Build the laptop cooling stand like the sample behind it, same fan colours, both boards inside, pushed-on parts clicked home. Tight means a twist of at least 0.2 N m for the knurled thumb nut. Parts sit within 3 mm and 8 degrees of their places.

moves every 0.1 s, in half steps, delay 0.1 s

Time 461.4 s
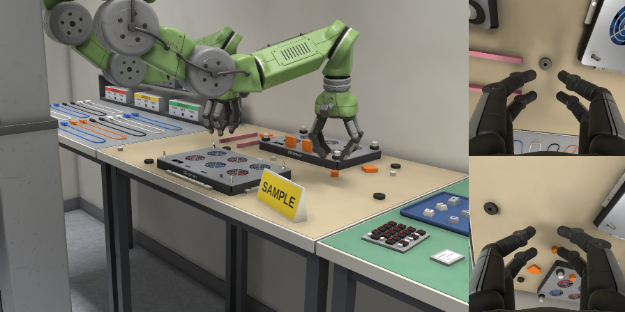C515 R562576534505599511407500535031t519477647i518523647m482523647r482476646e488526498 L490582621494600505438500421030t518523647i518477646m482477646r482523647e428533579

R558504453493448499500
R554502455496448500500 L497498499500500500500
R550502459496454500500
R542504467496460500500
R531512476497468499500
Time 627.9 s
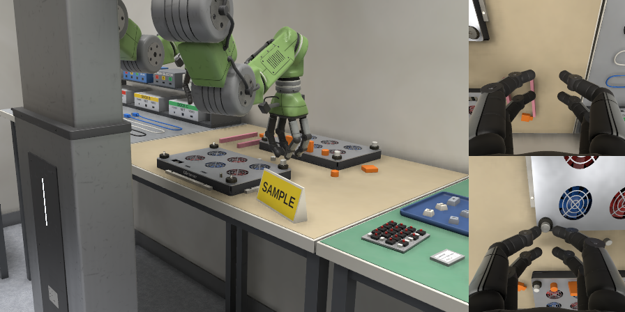C515 R533580554504600504433500574012t519486647i518515647m482514647r482486647e495533484 L472564643500600500434500575034t518525647i518475646m482475647r482525646e439524577

Rt500505500i500495500m500495500r500505500
Rt500505500i500495500m500495500r500506500
Rt500505500i500495500m500495500r500506500
Rt500505500i500495500m500495500r500506500
R499502498t500502500i500497500m500497500r500502500
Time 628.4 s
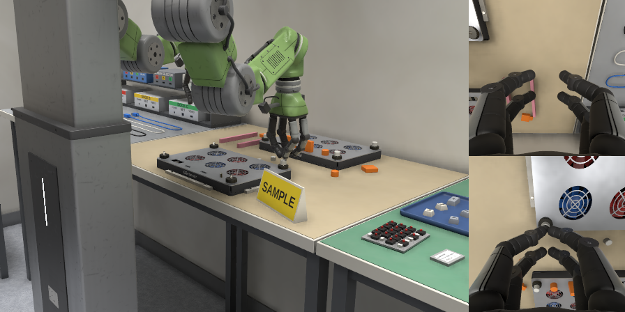C515 R533580554504600504433500574000t519494647i518508647m482508647r482493647e495533484 L472564643500600500434500575034t518525647i518475646m482475647r482525646e439524577

R499508498t500505498i500492497m500492497r500508497
R499514498t500511495i500483492m500483492r500517492
R499516498t500512494i500483491m500483491r500518491
R499520498t500516492i500477487m500477487r500523486
R499524498t500517491i500475485m500475485r500525485
